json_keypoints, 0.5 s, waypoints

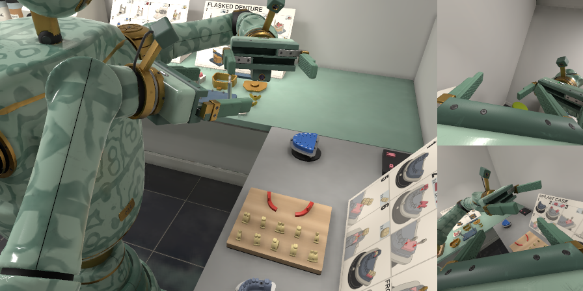R 370 -2 1287, 43 85 -29, 88 -47 -7, 110. L 447 30 1320, 38 -92 14, -93 -37 6, 110. Base. Camera 548 -469 1533, -29 76 -58, 94 35 0
{"right": {"points": [318.1, -103.9, 1321.8, 312.7, 29.0, 1291.3, 427.2, -32.0, 1282.4]}, "left": {"points": [401.4, 140.0, 1302.7, 386.4, 6.0, 1323.8, 506.8, 54.4, 1315.8]}, "base": [0.0, 0.0, 0.000]}

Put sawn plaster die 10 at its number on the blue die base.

{"right": {"points": [318.1, -103.8, 1321.7, 312.6, 29.1, 1291.2, 427.1, -31.9, 1282.4]}, "left": {"points": [399.9, 73.7, 1240.2, 404.7, -58.9, 1208.2, 490.8, 21.3, 1152.9]}}
